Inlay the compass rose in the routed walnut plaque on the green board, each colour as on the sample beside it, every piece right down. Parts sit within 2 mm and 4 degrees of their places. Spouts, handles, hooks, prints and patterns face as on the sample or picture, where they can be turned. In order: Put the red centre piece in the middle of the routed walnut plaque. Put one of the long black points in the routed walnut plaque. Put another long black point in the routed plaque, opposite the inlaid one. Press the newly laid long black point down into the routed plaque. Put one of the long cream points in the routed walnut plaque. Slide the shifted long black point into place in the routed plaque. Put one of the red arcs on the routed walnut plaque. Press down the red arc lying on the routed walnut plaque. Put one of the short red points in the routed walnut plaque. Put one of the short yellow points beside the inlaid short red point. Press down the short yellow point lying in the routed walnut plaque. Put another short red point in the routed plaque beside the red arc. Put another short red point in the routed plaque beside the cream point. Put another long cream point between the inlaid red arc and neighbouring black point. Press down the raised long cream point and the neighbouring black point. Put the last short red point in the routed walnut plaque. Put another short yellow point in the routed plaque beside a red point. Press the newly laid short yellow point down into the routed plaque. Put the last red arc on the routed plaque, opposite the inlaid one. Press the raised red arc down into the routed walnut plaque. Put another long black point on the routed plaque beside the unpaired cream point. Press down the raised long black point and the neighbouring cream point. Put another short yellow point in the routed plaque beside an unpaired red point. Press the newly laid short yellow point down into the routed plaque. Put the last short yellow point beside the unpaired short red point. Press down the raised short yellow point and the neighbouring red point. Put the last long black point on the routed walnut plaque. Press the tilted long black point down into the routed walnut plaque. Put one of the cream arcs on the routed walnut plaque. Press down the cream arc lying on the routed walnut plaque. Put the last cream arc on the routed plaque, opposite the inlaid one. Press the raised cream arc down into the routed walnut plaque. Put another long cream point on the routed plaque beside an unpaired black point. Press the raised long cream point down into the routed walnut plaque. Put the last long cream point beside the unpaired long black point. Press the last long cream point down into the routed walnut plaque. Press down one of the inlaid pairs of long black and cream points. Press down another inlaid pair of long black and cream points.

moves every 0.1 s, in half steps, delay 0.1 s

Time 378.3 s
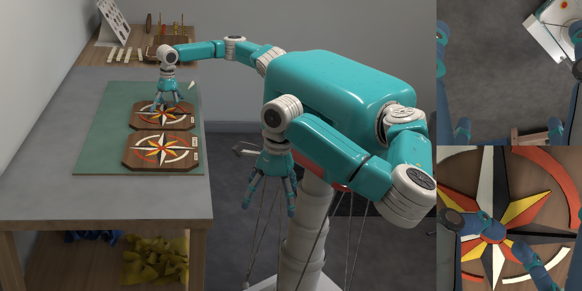C530 R456686649500600499578500437014t500486611i592500612m500513611r407500612e522632678 L536649452500600500446500584126t500573623i573500623m500427623r427500623e593618411

R513498538500536500500
R510498538500536500500r498500498
R510498538500536500500r498500498
R512498539500536500500
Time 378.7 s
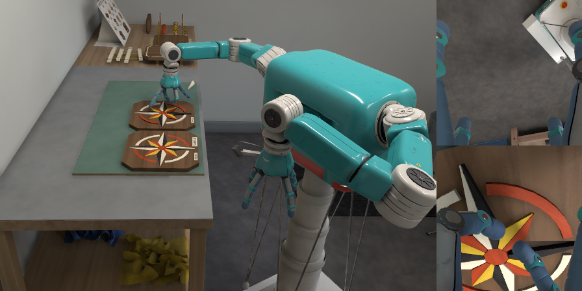C530 R458686657499600499557500418015t500486611i592500613m500514611r408500612e527634679 L536649452499600500446500584126t500573623i573500623m500427623r427500623e593618411

R510498538502536501500r498500498
R511498537502536501500
R511498537500536500500
R510498538500536500500
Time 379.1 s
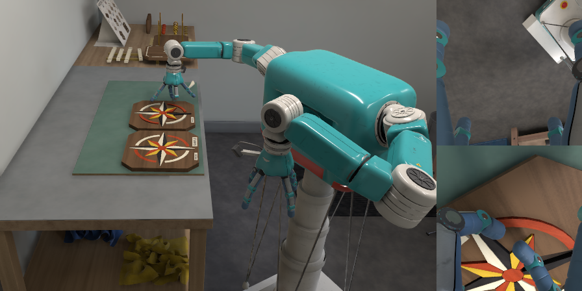C530 R460686665499600500533500405015t500486611i592500613m500514611r410500614e531636681 L536649452499600500446500584126t500573623i573500623m500427623r427500623e593618411

R512498539500536500500
R512498539500536500500
R510498538500536500500
R510498538500536500500
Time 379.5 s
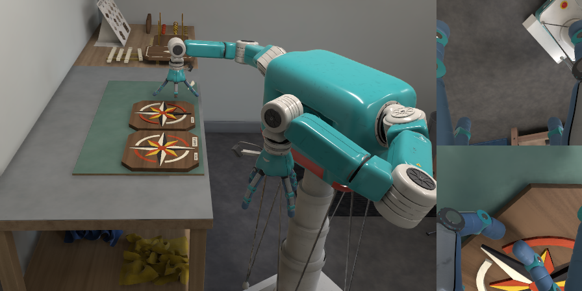C530 R462686674499600500505500400015t500486611i592500613m500514611r410500614e535637681 L536649452499600500446500584126t500573623i573500623m500427623r427500623e593618411

R511498537500536500500
R511498537502536501500
R510498538502536501500
R510498538500536500500
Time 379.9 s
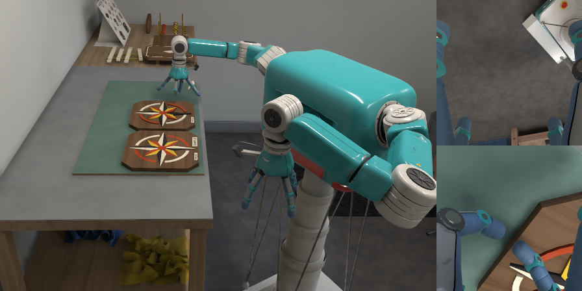C530 R464686683498600501477500403015t500486611i592500613m500514611r410500614e537638682 L536649452499600500446500584126t500573623i573500623m500427623r427500623e593618411

R510498538500536500500
R510498538500536500500
R512496539502536501500
R513498538502536501500
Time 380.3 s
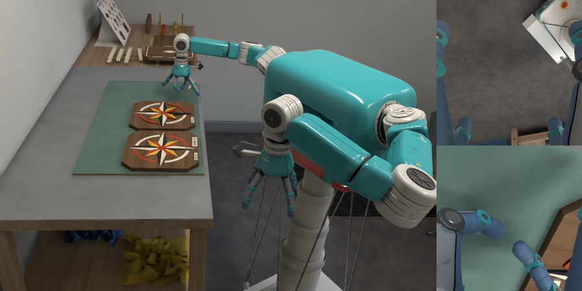C530 R466686691498600501451500413015t500486611i592500613m500514611r410500614e539639682 L536649452499600500446500584126t500573623i573500623m500427623r427500623e593618411

R513498538500536500500
R510498538500536500500
R510498538500536500500
R510498538502536501500
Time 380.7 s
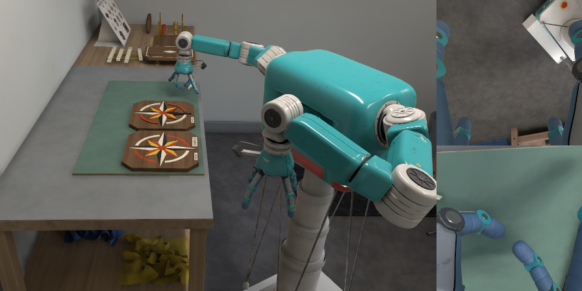C530 R469686700499600501429500430015t500486611i592500613m500514611r410500614e540639682 L536649452499600500446500584126t500573623i573500623m500427623r427500623e593618411

R510498538502536501500
R510498538500536500500
R510496538500536500500
R511496537502536501500e497492501
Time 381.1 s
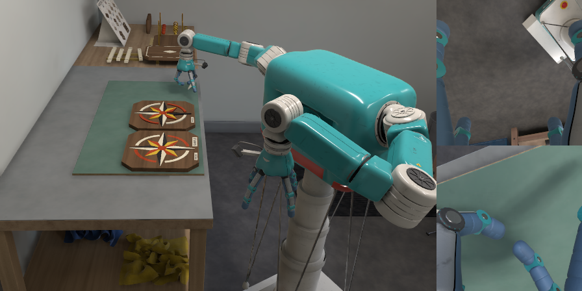C530 R471686708499600502412500453015t500486611i592500613m500514611r410500614e539639682 L536649452499600500446500584126t500573623i573500623m500427623r427500623e593618411

R511498537502536501500e497490501
R512498539500536500500
R510498538500534500500
R508498538502534501500
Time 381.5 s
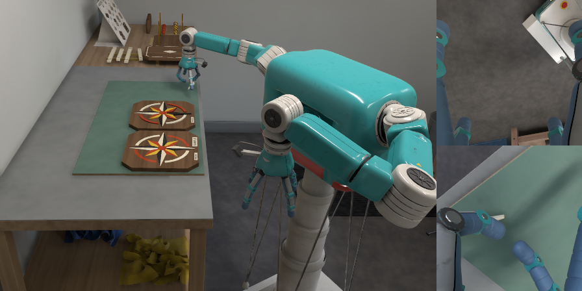C530 R473686717499600502402500479015t500486611i592500613m500514611r410500614e538637682 L536649452499600500446500584126t500573623i573500623m500427623r427500623e593618411

R510498538502536501500
R512498539500536500500
R511500537500534500500
R509506531503530499500
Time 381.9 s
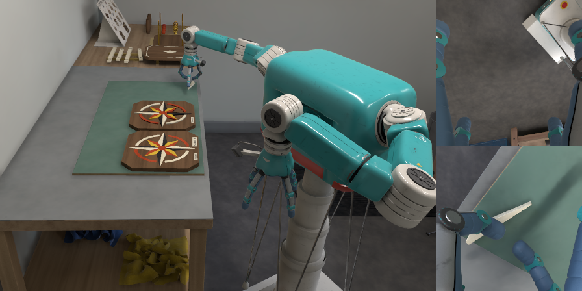C530 R475686725500600503400500506015t500486611i592500613m500514611r410500614e534636681 L536649452499600500446500584126t500573623i573500623m500427623r427500623e593618411

R507512526503526499500
R505518521500518500500
R504522513500512500500
R503520508
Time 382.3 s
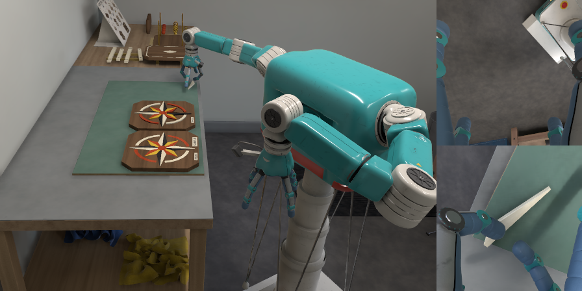C530 R476690730501600503403500523015t500486611i592500613m500514611r410500614e530636680 L536649452499600500446500584126t500573623i573500623m500427623r427500623e593618411

R501514503500504500500
hold
R502500501
hold
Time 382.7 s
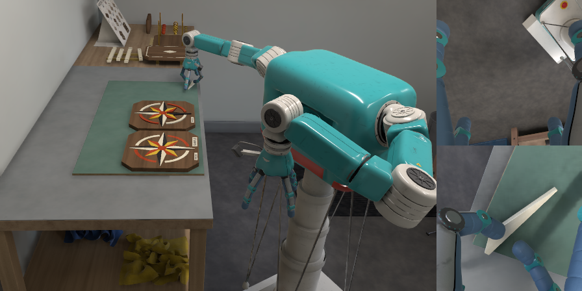C530 R476693731501600503404500526015t500486611i592500613m500514611r410500614e528638679 L536649452499600500446500584126t500573623i573500623m500427623r427500623e593618411

hold
R500500496
R500504491500498500500
R501508494
R501510498
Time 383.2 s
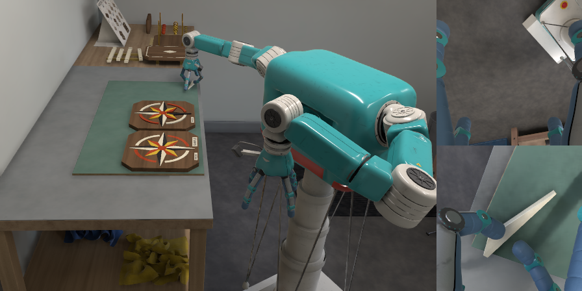C530 R476694730501600503403500526015t500486611i592500613m500514611r410500614e529638679 L536649452499600500446500584126t500573623i573500623m500427623r427500623e593618411

R500512500
R500510500
hold
hold
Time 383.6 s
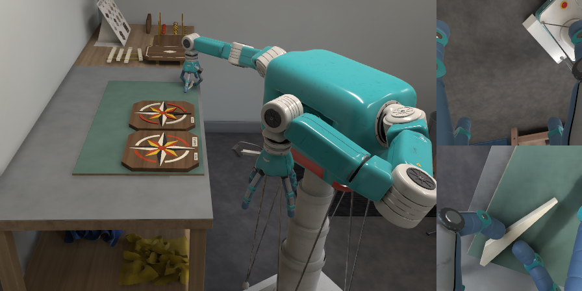C530 R476696730501600503403500525015t500486611i592500613m500514611r410500614e529640679 L536649452499600500446500584126t500573623i573500623m500427623r427500623e593618411

Rt500504500i505500496m500496500r494500495
Rt500505500m500495500
Rt500505500m500495500
Rt500505500m500495500
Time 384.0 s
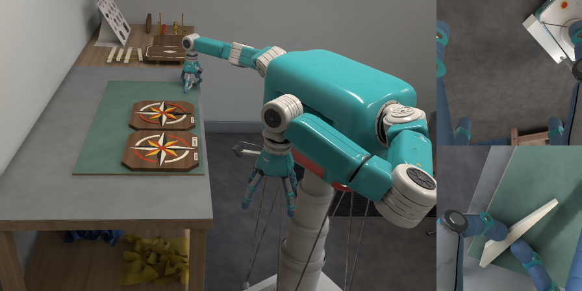C530 R476696730501600503403500525008t500489611i595500610m500511611r406500611e529640679 L536649452499600500446500584126t500573623i573500623m500427623r427500623e593618411

Rt500501499i501500499m500498499
Rt500502497i498500501m500496496r501500501
Ri497500503r503500503
Rt500504498i496500503m500494497r504500504
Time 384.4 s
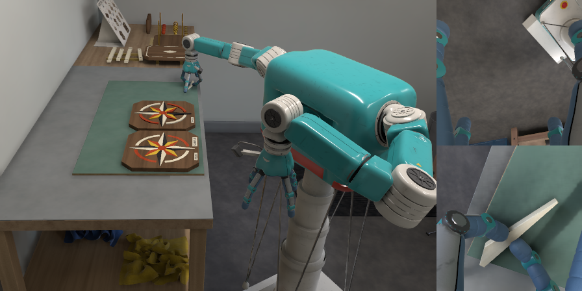C530 R476696730501600503403500525007t500490611i594500611m500510611r405500609e529640679 L536649452499600500446500584126t500573623i573500623m500427623r427500623e593618411

Rr504500503
hold
Ri496500503r501500501
R502498501i495500504m500494496
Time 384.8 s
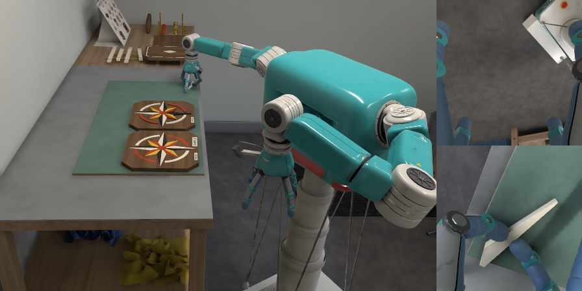C530 R476696730501600503403500525007t500490612i591500612m500510612r411500615e529640679 L536649452499600500446500584126t500573623i573500623m500427623r427500623e593618411

R502490501
R500478500
R500468496502496501500i499500501
R501464489500492500500
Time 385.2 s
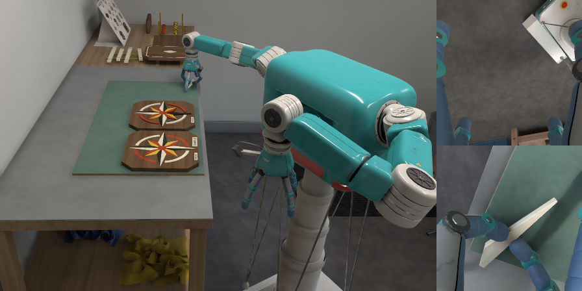C530 R476693729501600503403500525007t500490612i587500616m500510612r410500614e530639679 L536649452499600500446500584126t500573623i573500623m500427623r427500623e593618411

R500466478500486500500
R497470465500480500500i502500498
R496482453500472500500
R496492446499466502500
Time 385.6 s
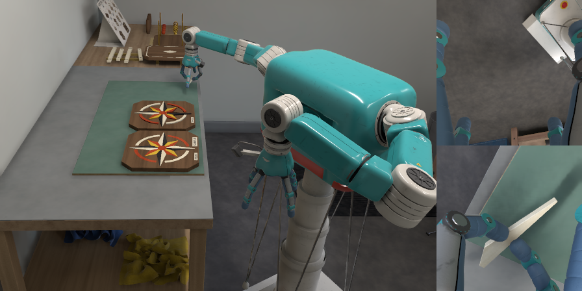C530 R476687724500600504401500512007t500490612i588500615m500510612r410500614e535637681 L536649452500600500446500584126t500573623i573500623m500427623r427500623e593618411

R495498444499464502500
R496498442500464500500
R496498442498464499500
R495500444497464501500
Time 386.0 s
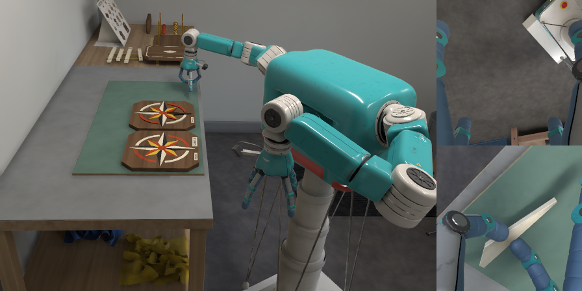C530 R475686711499600504401499485007t500490612i586500617m500510612r410500614e542639682 L536649452499600500446500584126t500573623i573500623m500427623r427500623e593618411

R495498444499464502500
R497498443500464500500
R496498442498464499500
R495498444497464501500
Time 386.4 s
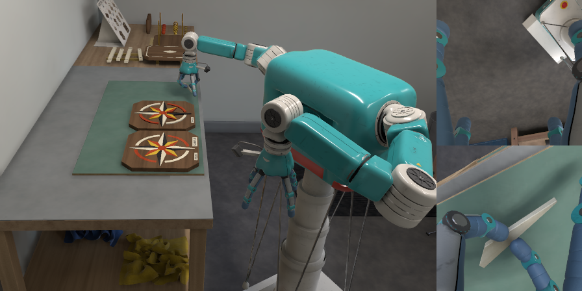C530 R474686698497600504409499458007t500490612i586500617m500510612r410500614e546641682 L536649452499600500446500584126t500573623i573500623m500427623r427500623e593618411

R495498444499464502500
R496498442499464502500
R496498442500464500500
R495498444498464499500
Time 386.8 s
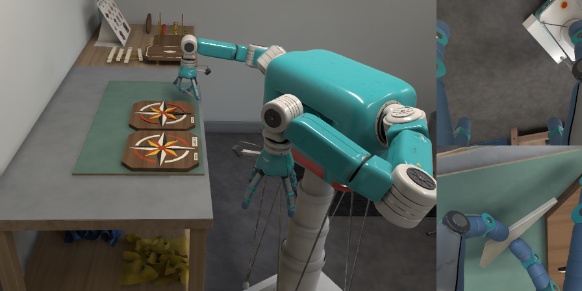C530 R473686685496600502425498434007t500490612i586500617m500510612r410500614e547641682 L536649452499600500446500584126t500573623i573500623m500427623r427500623e593618411

R495498444497464501500
R495498444499464502500
R496498442499466502500
R496496442497464501500e488492501
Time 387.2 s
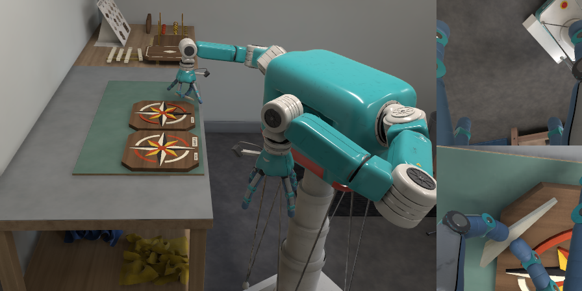C530 R472687672495600501445498416007t500490612i586500617m500510612r410500614e546642682 L536649452499600500446500584126t500573623i573500623m500427623r427500623e593618411

R495498444498464499500
R496498445500464500500
R496498442499464502500
R496496445499466502500
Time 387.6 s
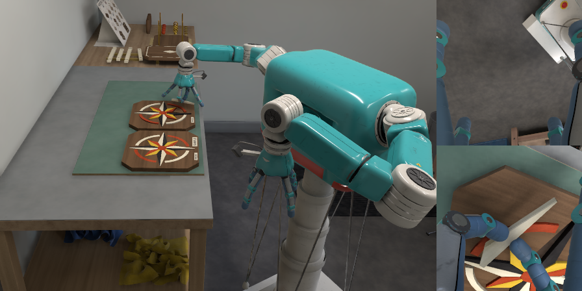C530 R471687659495600499471497404007t500490612i586500617m500510612r410500614e543640682 L536649452499600500446500584126t500573623i573500623m500427623r427500623e593618411

R496498451498470499500
R496498458498474499500
R497502470500480500500
R499506479500484500500
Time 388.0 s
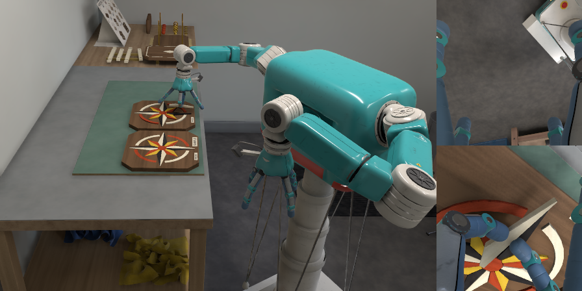C530 R470687649496600497492497400007t500490612i586500617m500510612r410500614e538639681 L536649452499600500446500584126t500573623i573500623m500427623r427500623e593618411

R500510487
R501514494499496502500
hold
hold
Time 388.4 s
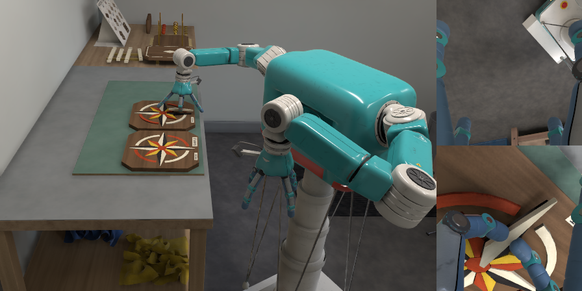C530 R469690646495600497498497400007t500490612i586500617m500510612r410500614e537640681 L536649452499600500446500584126t500573623i573500623m500427623r427500623e593618411

R500498500
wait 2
R498500499504500497500
R496502498504502496500
R496504498
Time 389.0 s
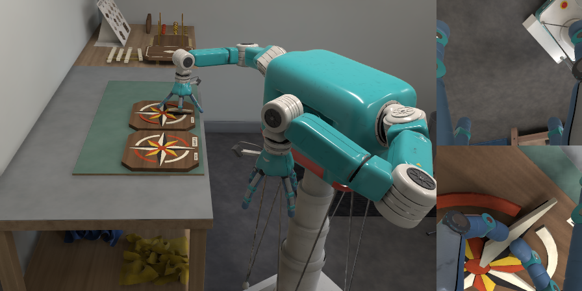C530 R469690646496600498498498400007t500490612i586500617m500510612r410500614e536640681 L536649452499600500446500584126t500573623i573500623m500427623r427500623e593618411

R500506500501500498500
R502504501
R500502500
R500502500
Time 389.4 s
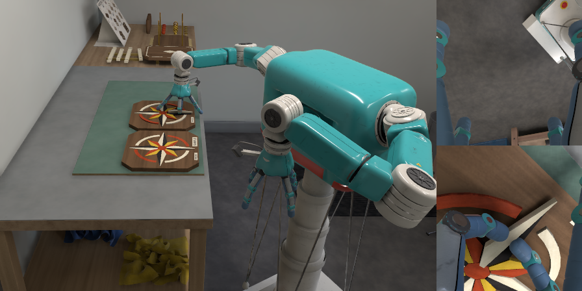C530 R469691646498600499498499400007t500490612i586500617m500510612r410500614e534640681 L536649452499600500446500584126t500573623i573500623m500427623r427500623e593618411

R500502500
R498500499
R495498497
R495498497
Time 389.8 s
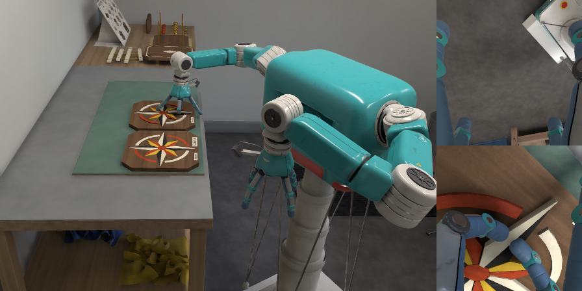C530 R468692646498600499498499400007t500490612i586500617m500510612r410500614e534640680 L536649452499600500446500584126t500573623i573500623m500427623r427500623e593618411

R496498498
R498498499
hold
R500500500
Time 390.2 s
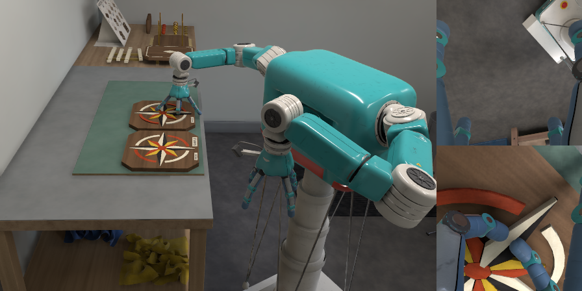C530 R467692646498600499498499400007t500490612i586500617m500510612r410500614e533640680 L536649452499600500446500584126t500573623i573500623m500427623r427500623e593618411

R500502500
hold
R500502500
hold
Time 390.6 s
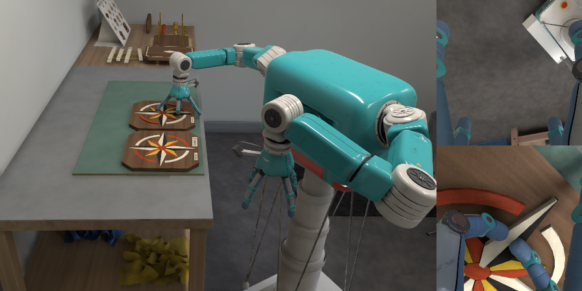C530 R467692645497600499498499400007t500489612i586500617m500510611r410500614e533640680 L536649452499600500446500584126t500573623i573500623m500427623r427500623e593618411

hold
hold
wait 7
Rt500505497m500495498r501500500
hold
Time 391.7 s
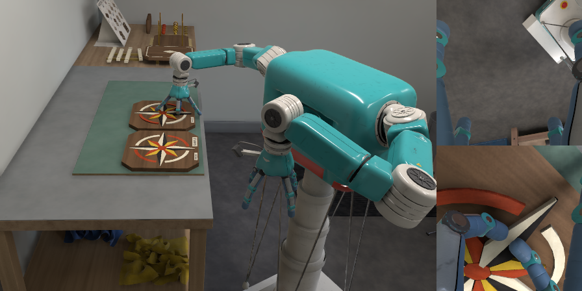C530 R467692645497600499498499400007t500489613i586500616m500510611r409500613e533640680 L536649452499600500446500584126t500573623i573500623m500427623r427500623e593618411

Rt500504497m500496498
Rt500502499i501500499m500499499r498500499
Rt500499500i501500500m500501500r499500500
Rt500498500m500502500
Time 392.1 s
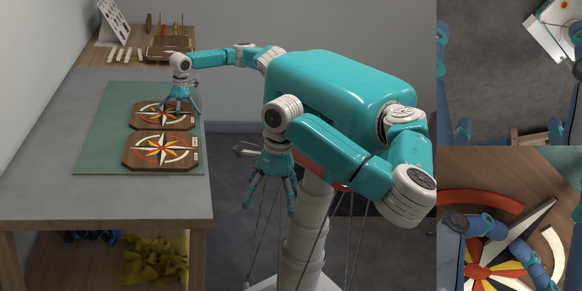C530 R467692645497600499498499400007t500489613i586500617m500510611r410500613e533640680 L536649452499600500446500584126t500573623i573500623m500427623r427500623e593618411

Rt500497500m500503500
hold
R500498500t500497500i499500501m500505501
R500488500t500493499i504500497m500511501r499500499
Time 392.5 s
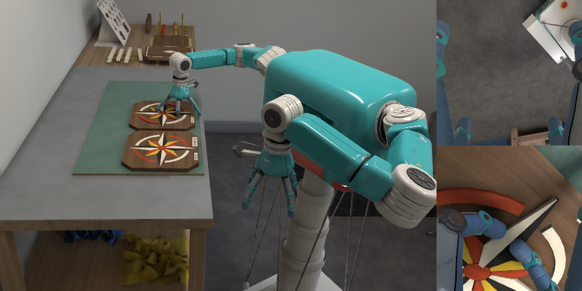C530 R467693645497600499498499400011t500486613i587500616m500511610r409500613e533640680 L536649452499600500446500584126t500573623i573500623m500427623r427500623e593618411

R500476500501500503500i507500495m500512501r496500496
R483470503501500512500t500496499i507500494m500506501r496500497
R464468504502500523500i506500495m500501500r494500495
R453468505502500532500i506500495r497500497
